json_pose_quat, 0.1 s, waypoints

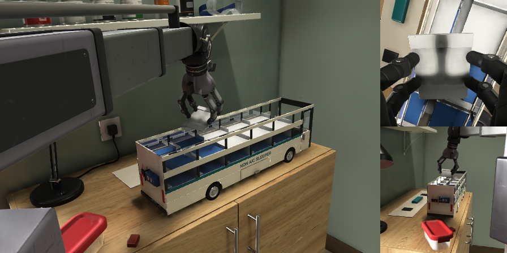R 297 866 252, 6 33 -94, 85 -52 -13, 56, tips 18 -36 146, 18 35 146, -18 35 146, -18 -39 147. Camera 292 -30 539, -4 94 -34, 100 2 -5
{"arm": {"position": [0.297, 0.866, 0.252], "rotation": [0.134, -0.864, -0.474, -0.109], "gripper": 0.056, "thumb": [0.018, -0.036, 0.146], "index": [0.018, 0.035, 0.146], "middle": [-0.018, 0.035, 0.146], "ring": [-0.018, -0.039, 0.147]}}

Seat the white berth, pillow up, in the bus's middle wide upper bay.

{"arm": {"position": [0.322, 0.880, 0.244], "rotation": [0.097, -0.897, -0.425, -0.069], "gripper": 0.041, "thumb": [0.018, -0.019, 0.142], "index": [0.018, 0.009, 0.139], "middle": [-0.018, 0.009, 0.139], "ring": [-0.018, -0.011, 0.140]}}
